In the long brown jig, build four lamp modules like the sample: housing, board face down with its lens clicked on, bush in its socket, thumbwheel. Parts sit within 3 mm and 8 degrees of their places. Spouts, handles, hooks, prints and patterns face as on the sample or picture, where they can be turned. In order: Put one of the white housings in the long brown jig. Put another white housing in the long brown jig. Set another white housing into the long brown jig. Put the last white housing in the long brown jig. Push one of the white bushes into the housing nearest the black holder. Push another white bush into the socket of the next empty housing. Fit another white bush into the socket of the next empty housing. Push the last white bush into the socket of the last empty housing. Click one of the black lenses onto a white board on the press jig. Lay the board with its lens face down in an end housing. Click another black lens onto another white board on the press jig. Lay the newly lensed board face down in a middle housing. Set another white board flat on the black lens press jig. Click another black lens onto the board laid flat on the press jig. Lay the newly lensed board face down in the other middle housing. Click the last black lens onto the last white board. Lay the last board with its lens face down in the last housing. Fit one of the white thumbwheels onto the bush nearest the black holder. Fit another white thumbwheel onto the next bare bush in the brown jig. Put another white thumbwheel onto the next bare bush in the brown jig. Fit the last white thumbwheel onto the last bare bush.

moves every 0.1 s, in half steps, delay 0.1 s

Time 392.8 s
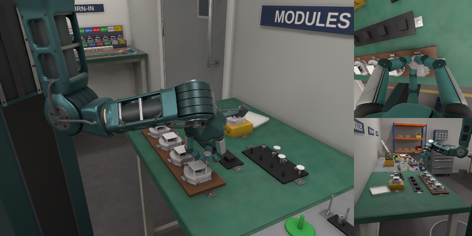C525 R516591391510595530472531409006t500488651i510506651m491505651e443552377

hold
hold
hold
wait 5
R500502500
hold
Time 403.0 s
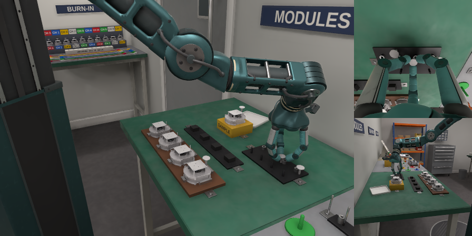C525 R569599402500600500491500400016t500485652i515508652m486508652e504525381

R500488500
R496478501
R492468501
R474464504500502500500
R452464506
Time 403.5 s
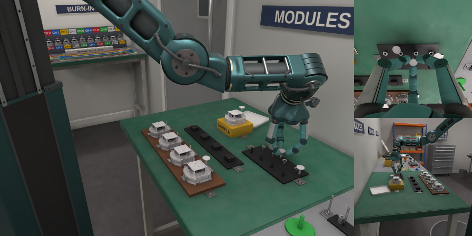C525 R568594402501600500491500400016t500485652i514508652m486508652e501527381

R426468508500504502500
R407472511
R391478514500504502500
R385480515
R381484516
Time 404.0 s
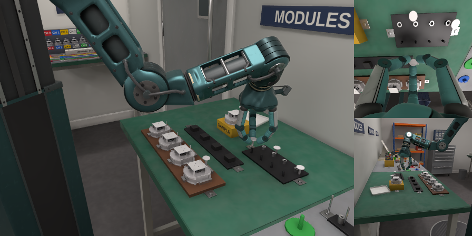C525 R546586405500600500487500401016t500485652i514508652m486508652e482542381

R381488516
R381494516
R385498515500498502500
R399508513500496502500
R420516509500494502500
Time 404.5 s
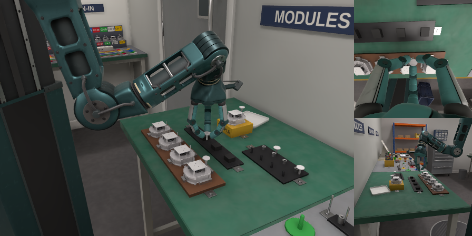C525 R515584409500600500488500401016t500485652i514508652m486508652e455551380

R452520506
R478518504500498500500
hold
R500504500
hold
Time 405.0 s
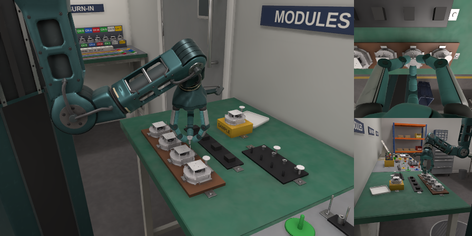C525 R506587410500600500491500400016t500485652i514508652m486508652e444552378

R500500500
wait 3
R502502500
R504504499
Rt500504499i493497497
hold
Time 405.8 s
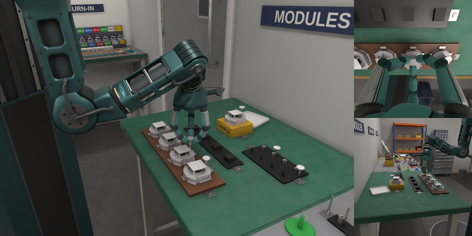C525 R506588410500600500491500400016t500485652i514508652m486508652e444552378

hold
hold
hold
R500502500
hold
hold
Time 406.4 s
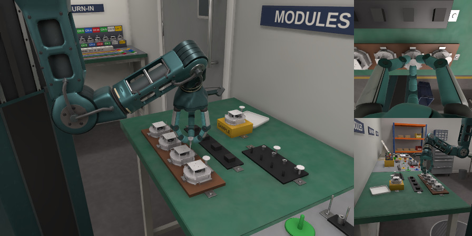C525 R507588410500600500491500400015t500485653i514508652m486508652e444552378

R498502500
hold
hold
R500502498
hold
R500502500
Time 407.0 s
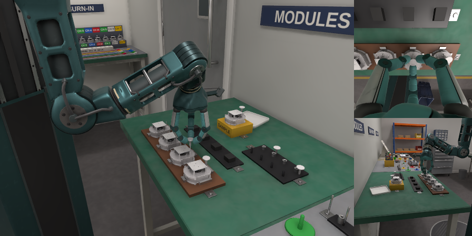C525 R506589410500600500491500400015t500485653i514508652m486508652e444552378

hold
hold
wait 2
R500504500
R498508500
R498510500
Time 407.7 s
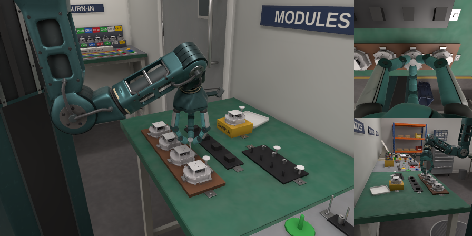C525 R506589410500600500491500400015t500485653i514508652m485508652e444552378

R500510500
hold
Ri494498497m505496498
hold
hold
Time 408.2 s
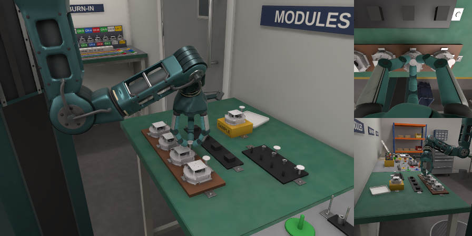C525 R506591410500600500491500400015t500485653i514508652m485508652e443552378

Rt500502499i497499499m503498499
Rt500501500i500500501m500500499
Rt500499500i501500500m499500500
Rt500498500i501501500m498501500
Rt500497500i502501499m498501500
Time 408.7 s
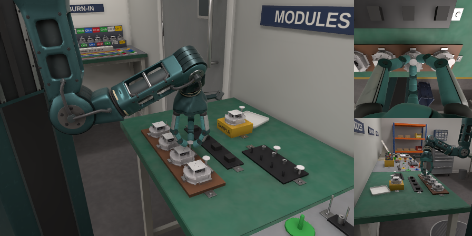C525 R506591410500600500491500400018t500484653i515509653m485509652e443552378

Rt500497500i502501500m497501500
Rt500496500i502501500
Ri502501500
hold
Rt500500499
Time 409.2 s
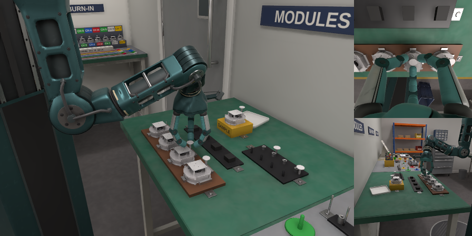C525 R506591410500600500491500400025t500479653i518510652m482510652e443552378

R500494500
R500482500
R500472500
R500470500
R500476500
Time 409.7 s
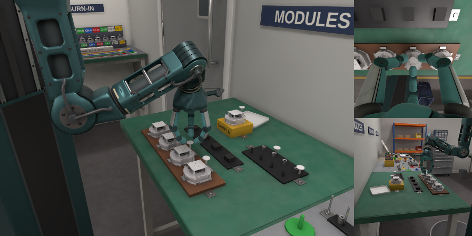C525 R506588410500600500491500400026t500479652i518511652m482511652e444552378

hold
hold
hold
hold
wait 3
R514496500500504500500
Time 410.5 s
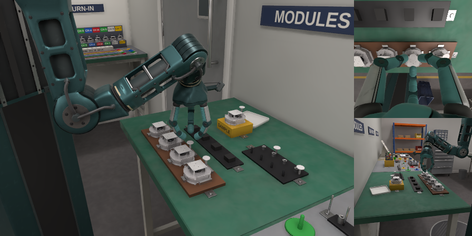C525 R506585410500600500491500400026t500479652i518511652m482511652e445552378

R533492501500510500500
R561492504500518500500
R588494506500524500500
R608500504500528500500
R616506505500528500500
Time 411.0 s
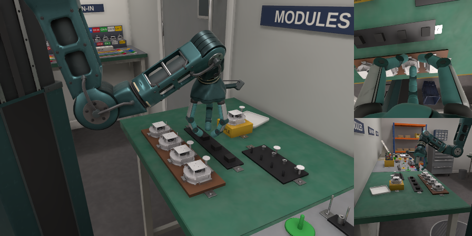C525 R521583411500600500476500403026t500479652i518511652m482511652e455551380

R616512505500528500500
R616514505500528498500
R616520505500526498500
R615524507500524498500
R605526507502522498500
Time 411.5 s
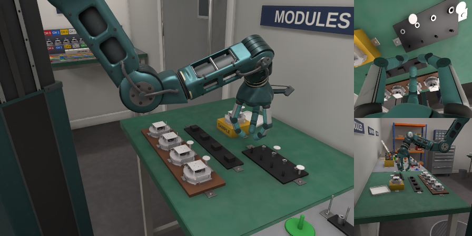C525 R552587412499600500453499412026t500479652i518511652m482511652e478543385

R592528505502520498500
R565524501499514496500
R536516500499508496500
R514508502
hold
